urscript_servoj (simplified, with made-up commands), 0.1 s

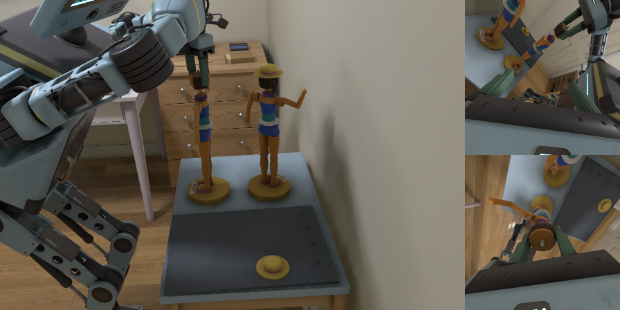R joints 143 10 -82 91 111 -100 43, 444 13 374, 3 0 -100, 65 -76 2, 48. L joints 98 91 -55 122 151 -62 -19, 387 261 365, 9 -90 -43, -71 -36 60, 110. Torso joints 353. Base. Camera 595 -1066 741, -6 87 -49, 100 4 -5
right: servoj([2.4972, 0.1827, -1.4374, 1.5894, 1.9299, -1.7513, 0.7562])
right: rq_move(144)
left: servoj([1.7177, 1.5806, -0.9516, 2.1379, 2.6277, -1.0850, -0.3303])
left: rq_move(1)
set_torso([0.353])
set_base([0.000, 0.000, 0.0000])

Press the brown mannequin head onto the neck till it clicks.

right: servoj([2.4874, 0.1854, -1.4418, 1.6014, 1.9211, -1.7430, 0.7619])
right: rq_move(158)
